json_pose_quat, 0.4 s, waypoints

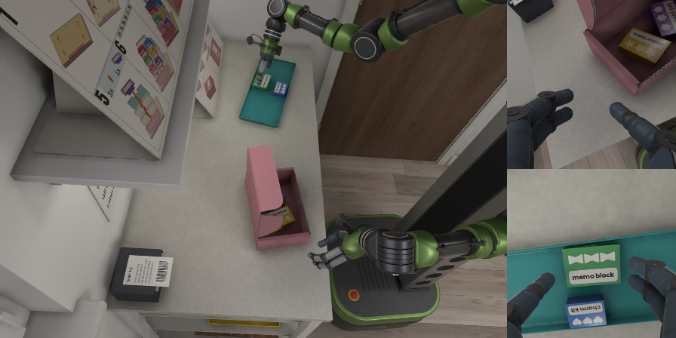R 526 -559 864, 9 -4 -99, -37 -93 0, 83, tips 0 -51 146, 12 49 147, -12 49 147. L 451 174 916, 63 -12 -77, -54 -78 -32, 41, tips 0 29 146, 12 -28 147, -12 -29 147. Base. Camera 711 508 1823, -10 -55 -83, -99 8 7
{"right": {"position": [0.526, -0.559, 0.864], "rotation": [0.009, 0.981, -0.186, 0.050], "gripper": 0.083, "thumb": [0.000, -0.051, 0.146], "index": [0.012, 0.049, 0.147], "middle": [-0.012, 0.049, 0.147]}, "left": {"position": [0.451, 0.174, 0.916], "rotation": [0.056, -0.881, 0.327, -0.338], "gripper": 0.041, "thumb": [0.000, 0.029, 0.146], "index": [0.012, -0.028, 0.147], "middle": [-0.012, -0.029, 0.147]}, "base": [0.000, 0.000, 0.000]}

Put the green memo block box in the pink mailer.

{"right": {"position": [0.523, -0.558, 0.825], "gripper": 0.101, "thumb": [0.000, -0.060, 0.145], "index": [0.012, 0.059, 0.146], "middle": [-0.012, 0.059, 0.147]}, "left": {"gripper": 0.040}}
